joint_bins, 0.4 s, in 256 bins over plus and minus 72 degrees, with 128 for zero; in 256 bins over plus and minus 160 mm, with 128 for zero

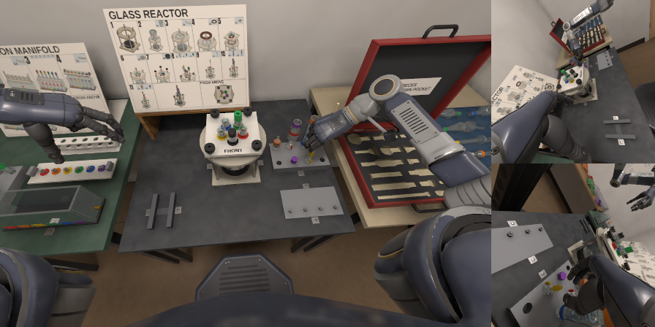R joints 63 69 -80 75 106 -87 -105, 482 -278 92, 24 9 -97, -34 94 0, 26, tips 15 27 124, 24 67 125, 6 67 126, -10 40 66, -21 39 59. L joints 80 79 -52 104 112 -100 -34, 369 295 294, 0 0 -100, -44 90 0, 96, tips 15 11 123, 24 -105 124, 6 -105 125, -10 -40 66, -22 -39 59. Torso joints 536. Base. Camera 102 -6 608, 53 -4 -84, -8 -100 0

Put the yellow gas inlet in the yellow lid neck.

128 127 128 128 128 128 127 68 128 128 128 128 128 128 128 128 128 128 128 128 128 128 128 128 128 128 128 128 128 128 255 128 128 128 128 128 128 128 128 128 128 128 128 128 128 128 128 128 128 128
